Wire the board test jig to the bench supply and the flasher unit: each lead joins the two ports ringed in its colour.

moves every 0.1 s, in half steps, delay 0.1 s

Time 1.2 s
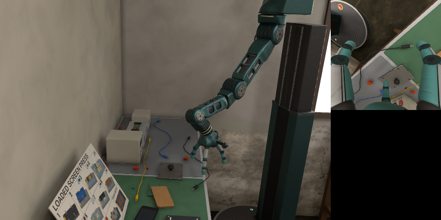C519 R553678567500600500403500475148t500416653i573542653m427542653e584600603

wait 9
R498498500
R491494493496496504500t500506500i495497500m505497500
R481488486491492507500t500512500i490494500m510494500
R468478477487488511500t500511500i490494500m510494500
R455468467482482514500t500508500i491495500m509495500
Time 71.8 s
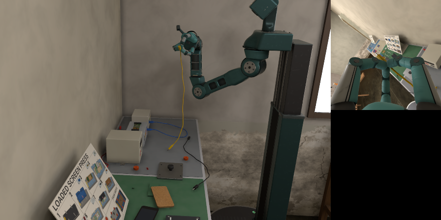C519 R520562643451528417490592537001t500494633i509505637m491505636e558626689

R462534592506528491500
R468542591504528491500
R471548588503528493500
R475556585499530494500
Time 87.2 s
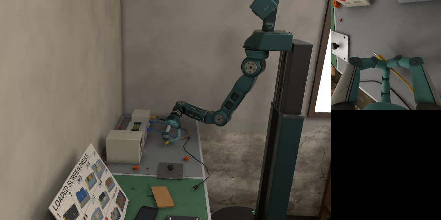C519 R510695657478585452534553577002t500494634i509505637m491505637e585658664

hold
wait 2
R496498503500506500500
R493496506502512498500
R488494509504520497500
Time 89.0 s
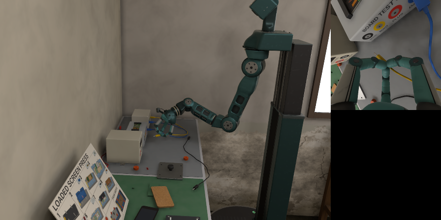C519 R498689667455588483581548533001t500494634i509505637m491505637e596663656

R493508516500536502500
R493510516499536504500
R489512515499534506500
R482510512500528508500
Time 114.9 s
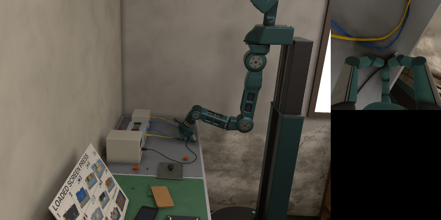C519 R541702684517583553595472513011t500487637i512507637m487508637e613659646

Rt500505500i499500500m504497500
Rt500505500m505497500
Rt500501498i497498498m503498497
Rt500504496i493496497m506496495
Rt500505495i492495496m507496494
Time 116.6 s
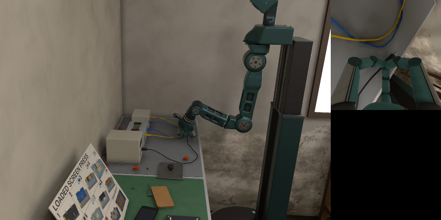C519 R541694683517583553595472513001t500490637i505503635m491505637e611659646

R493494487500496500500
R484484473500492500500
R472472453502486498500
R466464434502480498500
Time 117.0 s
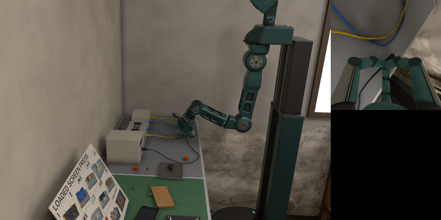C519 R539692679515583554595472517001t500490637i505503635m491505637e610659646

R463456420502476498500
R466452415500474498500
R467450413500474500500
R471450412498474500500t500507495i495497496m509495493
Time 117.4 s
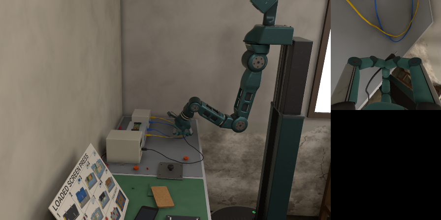C519 R531682662506582557589470533001t500490637i505503635m491505637e603658644

R471446412496472499500t500508495i494496496
R470444416496472499500t500508494i493496495m510494492
R467440421494472501500t500507495i494497496m509495493
R464436426493470504500
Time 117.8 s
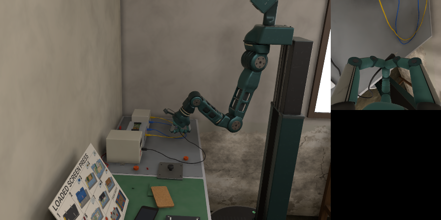C519 R524671643494583556581471552001t500491637i505503635m491505637e594656639

R456432438493470504500
R449428451493470506500t500506496i496498497m507496494
R442424469491472508500t500507495i495497496m508495493
R436422487492474512500i496498497m507496494
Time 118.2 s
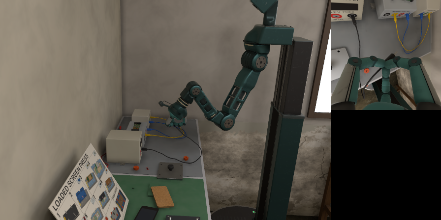C519 R514656631479585548568477570001t500491637i505503635m491505637e582651632

R431422504495476513500
R432426518497478515500t500506496
R433428532499478515500
R435432542501476516500
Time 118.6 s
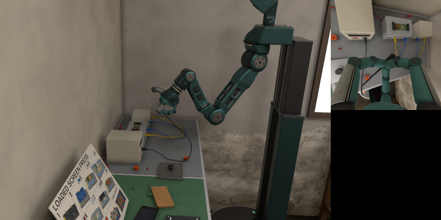C519 R499639632463584540556486581001t500491637i505503635m491505637e569643632

R437440552505474515500
R443452559511472512500
R450472562514470509500
R456494562516468507500
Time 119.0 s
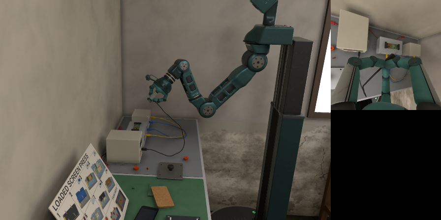C519 R485627643447577536540486590001t500491637i505503635m491505637e559636640

R465522558517468505500
R477546554516468501500
R487568546515470495500
R498584537515470493500
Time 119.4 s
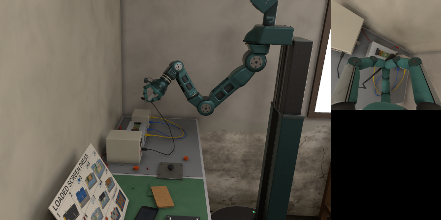C519 R478633655438572531518475595001t500491637i505503635m491505637e559637650

R506596529511470492500
R515600523508472490500
R522602518506476491500
R529602512504476491500
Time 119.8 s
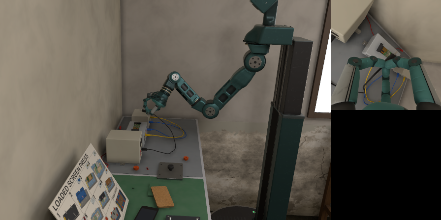C519 R480654661437574523496467594001t500491637i505503635m491505637e567643654

R534600507502476491500
R538598504498476492500
R539596502496478493500
R539590500497480495500
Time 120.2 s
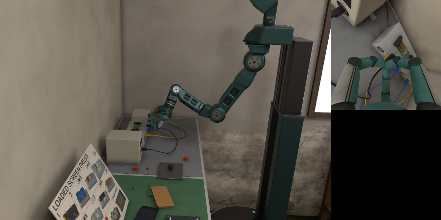C519 R487676662439578512477468592001t500491637i505503635m491505637e577649656

R526576497497482496500
R511558496497486496500
R500534498
R494516499498498498500
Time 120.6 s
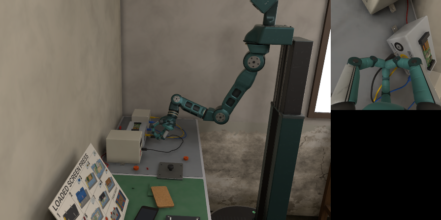C519 R492691661440580504466470589001t500491637i505503635m491505637e583651656

R494504499
R496500501
hold
hold
R492500500
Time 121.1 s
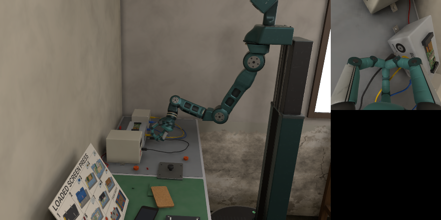C519 R491692661440580503465471589001t500491637i505503635m491505637e582651656

R486500501
R480500500
R480500500
R484498501
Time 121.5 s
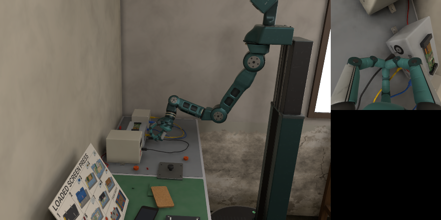C519 R488692661440580503466471589001t500491637i505503635m491505637e579650657

R492500500
hold
hold
hold
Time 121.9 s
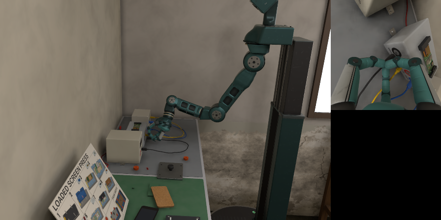C519 R486692661440580503465471589001t500491637i505503635m491505637e578649657

R492500502t500508494i493496495m510494492
R488500501t500513490i487492489m517490486
R486498501t500519483i480488479m524486475
R484500501t500521481i478487476m526485472
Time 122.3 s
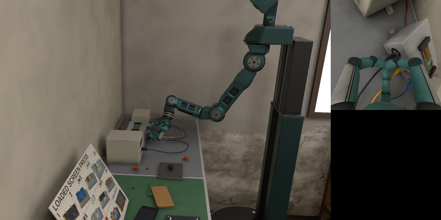C519 R486692661440580503465471589001t500491637i505503635m491505637e577648657

R484500501m526485471
R484500499
R480500500
R476500501
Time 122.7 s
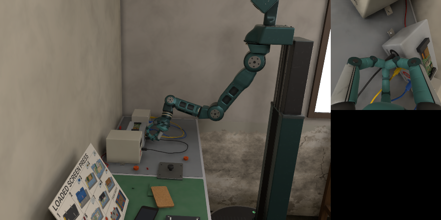C519 R484692662441580502465472589000t500490637i505503634m491505638e575647658

hold
hold
hold
R490498500
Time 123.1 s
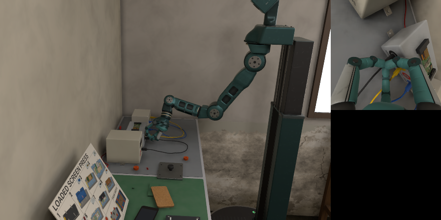C519 R483692662441581503465472589000t500490637i505503634m491505638e574647658

R496498501
R500498500
R502498500m525485472
Rt500515486i485491484m519489479
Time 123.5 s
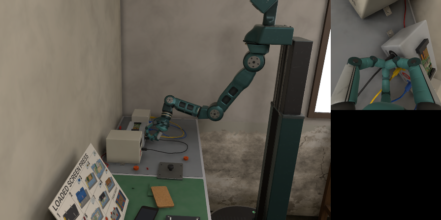C519 R483692662440580503465471589000t500491637i505503635m491505638e575647658

Rt500502495i499499496m505497492
Rt500492499i510506501m494503498
Rt500491500i511506502m493504499
Rt500491501m492505500
Rt500497500i505503502m496502501
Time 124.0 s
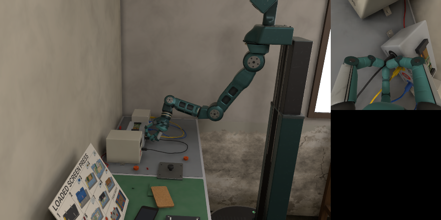C519 R483692662440580503465471589012t500484636i511507635m488507635e575647658

Ri504502502
Rt500501500m500500501
R500500500i504502502
R502500500
R506498501i504502502
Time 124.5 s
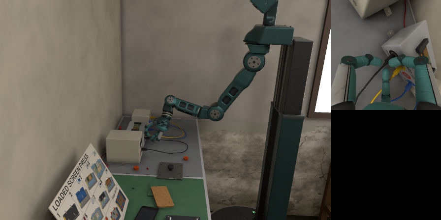C519 R484692661440580503466471589019t500482636i514508636m484509636e576648658

R510492500
R518480500
R522470499i499499500
R520468500i498499499
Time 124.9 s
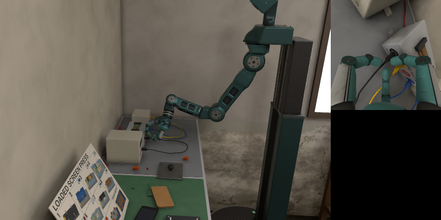C519 R486690661440580503465471589022t500482636i518510637m484509637e577649657

R516476499
R508488498
R502496500
hold
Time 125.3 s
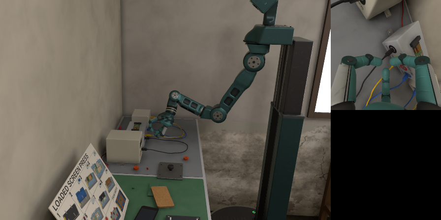C519 R490685661440580503466471589021t500482636i516509637m484509637e579650657

hold
R498500502505496503500
R497498505507490505500
R495498507514482507500
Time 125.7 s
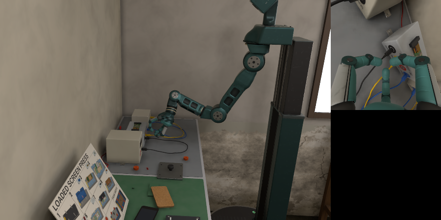C519 R489684662439579503464469588020t500482636i516509637m484509637e579650657

R492498512521476512500
R493496514526468515500
R495496515530460516500
R497496513532454516500
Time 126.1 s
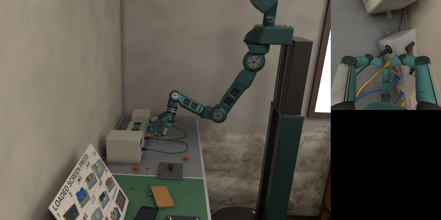C519 R488684664431573502451452573020t500482636i516509637m484509637e580650657

R498496511534450515500
R500494510536448515500
R502496508533448511500
R506498507533448509500
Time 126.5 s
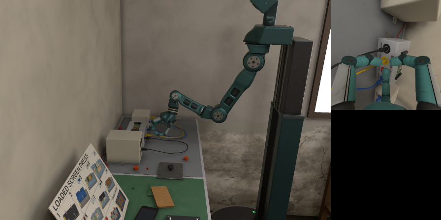C519 R487682666425565492437432537020t500482636i516509637m484509637e580650658

R508498507532448508500
R510498508532448506500
R510498510532448506500
R513498514531448504500
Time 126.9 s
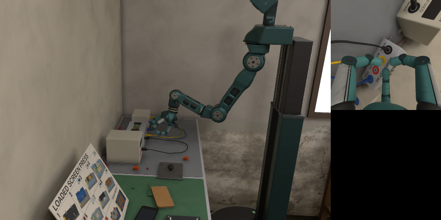C519 R489682668427565478435425494020t500482636i516509637m484509637e580650658

R516496517531448502500
R516496519531448502500
R517496521531448500500
R517494523531446500500
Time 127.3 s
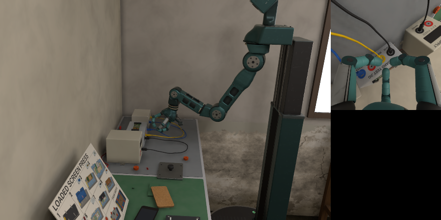C519 R493682671437570467446430453020t500482636i516509637m484509637e579649660

R516492525531446500500
R516492529532446497500
R518492529532446497500
R519492531532446495500
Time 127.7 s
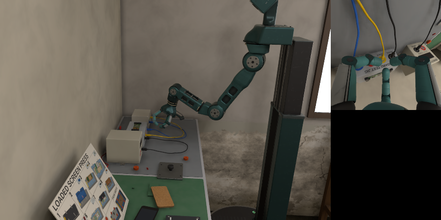C519 R497680677452579462471445422020t500482636i516509637m484509637e577648662

R520492535534446495500
R520490539533446493500
R521490543535446491500
R518488545535450491500
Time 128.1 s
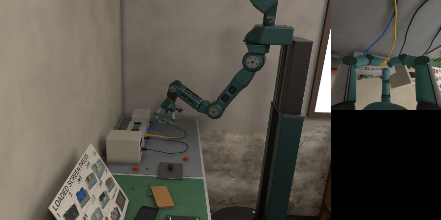C519 R502679685471590467505467406020t500482636i516509637m484509637e576647663

R516486548535452491500
R516484546532456489500
R513484544530460489500
R511484543529466490500
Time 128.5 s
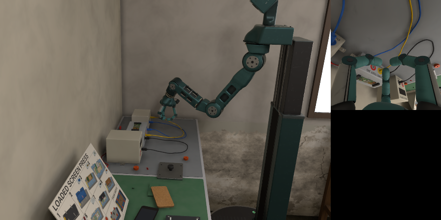C519 R506676695487598483536489407020t500482636i516509637m484509637e574645664

R511484541527470490500
R508484537523474491500
R507484533521476492500
R505488525517482492500
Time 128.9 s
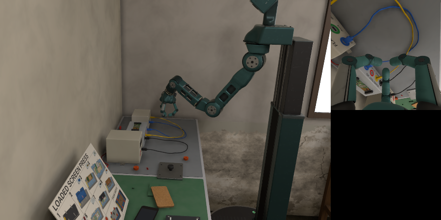C519 R508672705496600499555502416020t500482636i516509637m484509637e573645665

R503492516511490496500
R499496506
hold
R500500500
hold
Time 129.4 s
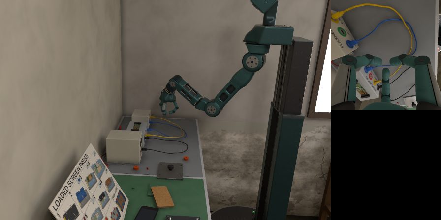C519 R508671708499600506560506421020t500482636i516509637m484509637e573645666

B501500500
B508500500
B520500500
B535500500
B547500500
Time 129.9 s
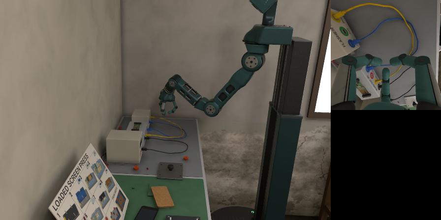C519 R506670708498600506560506420020t500482636i516509637m484509637e570645666

B556500500
B560500500
B561500500
B558500499
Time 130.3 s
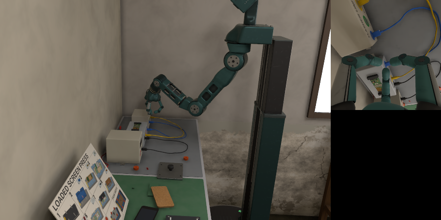C519 R482671709499600506560506420020t500482636i516509637m484509637e547645667

R502498500 B551500499
B540500500
B527500500
B513500500
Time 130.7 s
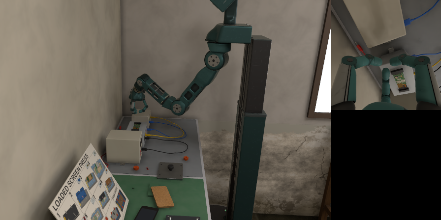C519 R459671711499600506560505420020t500482636i516509637m484509637e525644669

hold
hold
hold
hold
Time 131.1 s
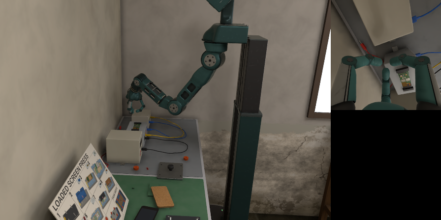C519 R457671711498600506560506420020t500482636i516509637m484509637e522644669

hold
R490510500
R482518502
R470534502
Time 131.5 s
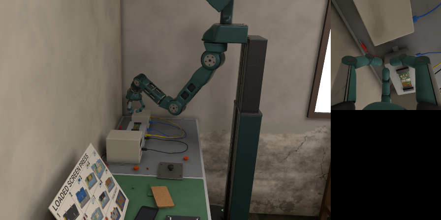C519 R456672711499600506560506420020t500482636i516509637m484509637e521644669

R460550502
R455562499
R457566499
R469560496
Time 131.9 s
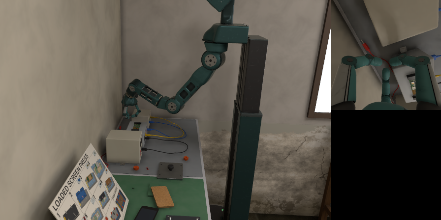C519 R448681711499600506560505420020t500482636i516509637m484509637e518642669

R479550498
R487534499
R494520499
R498510498
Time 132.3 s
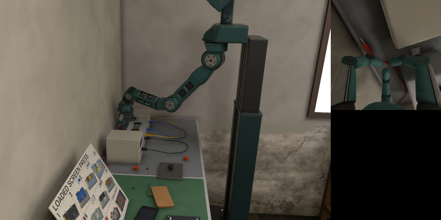C519 R443692711499600506560505420020t500482636i516509637m484509637e515640669

R498504500
R500502500
hold
hold
R499506496
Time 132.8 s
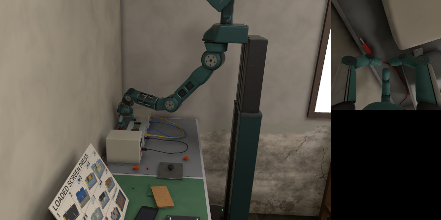C519 R442694711498600506560506420020t500482636i516509637m484509637e515640669

R496516493
R493526487502498498500
R490532484
R493534485
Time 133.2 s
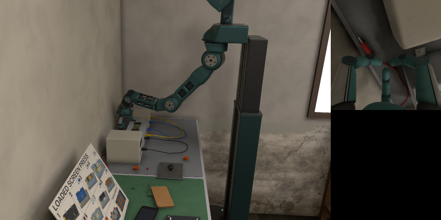C519 R442697710499600506561506421020t500482636i516509637m484509637e515640668

R496530491
R497520495
R498512498
R500506500
